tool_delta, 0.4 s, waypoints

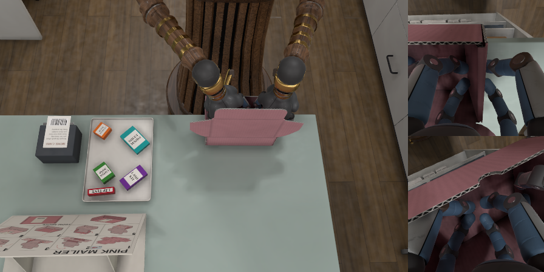R 153 1180 565, 41 90 -13, 38 -30 -87, 19, tips 0 -15 174, 23 0 178, 0 24 178, -17 1 175. L 274 1167 561, -3 99 -11, 71 10 70, 33, tips 0 27 175, 27 -4 174, 3 -25 174, -26 2 174. Base. Camera 2040, 3 92 40, 100 -4 0

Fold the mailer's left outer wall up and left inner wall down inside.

R497498507500500500508t500492505i500500500m500500500r494499503 L499504502506507499471t500489494i483504491m497519490r517498490 B500500500
